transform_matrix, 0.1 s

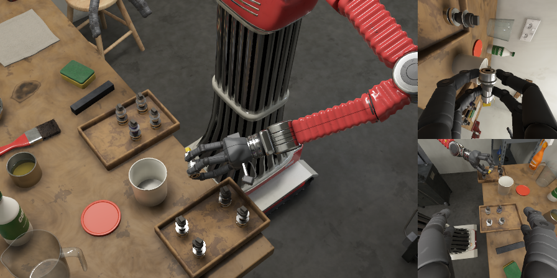R 462 -48 303, 6 73 -68, 100 -8 0, 126, tips 18 -74 147, 18 74 147, -18 74 147, -18 -74 147. L 523 350 142, 86 -43 -29, 33 2 94, 24, tips 19 20 146, 18 -20 146, -18 -14 146, -18 14 145. Camera 918 908 1200, -37 -46 -81, -79 61 1
right matrix: 0.053 0.997 0.057 0.462 0.675 -0.078 0.734 -0.048 0.736 -0.001 -0.677 0.303; gripper: 0.126; thumb: 0.018 -0.074 0.147; index: 0.018 0.074 0.147; middle: -0.018 0.074 0.147; ring: -0.018 -0.074 0.147
left matrix: 0.396 0.334 0.855 0.523 0.903 0.025 -0.428 0.350 -0.164 0.942 -0.292 0.142; gripper: 0.024; thumb: 0.019 0.020 0.146; index: 0.018 -0.020 0.146; middle: -0.018 -0.014 0.146; ring: -0.018 0.014 0.145

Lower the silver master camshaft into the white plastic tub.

right matrix: 0.053 0.997 0.057 0.462 0.675 -0.078 0.734 -0.048 0.736 0.000 -0.677 0.303
left matrix: 0.255 0.298 0.920 0.517 0.850 0.385 -0.360 0.327 -0.461 0.874 -0.155 0.138; gripper: 0.009; thumb: 0.019 0.007 0.141; index: 0.018 -0.001 0.140; middle: -0.018 0.000 0.140; ring: -0.018 0.003 0.141
